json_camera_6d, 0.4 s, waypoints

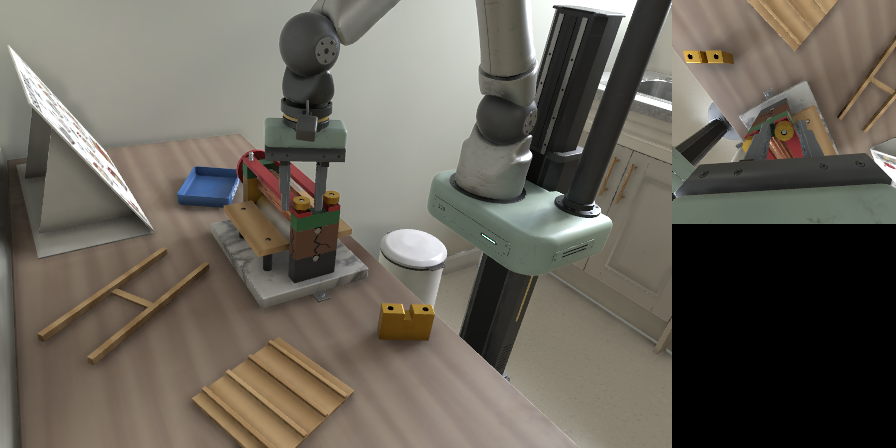R -51 -34 726, -8 86 50, -99 0 -16, 38. Base. Camera 506, 8 -86 -50
{"arm": {"position": [-0.051, -0.034, 0.726], "rotation": [0.140, 0.508, -0.850, -0.987, 0.002, -0.161], "gripper": 0.038}, "base": [0.000, 0.000, 0.000]}

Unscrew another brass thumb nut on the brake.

{"arm": {"position": [-0.051, -0.035, 0.726], "rotation": [0.141, 0.508, -0.850, -0.987, 0.003, -0.162], "gripper": 0.000}, "base": [0.000, 0.000, 0.000]}
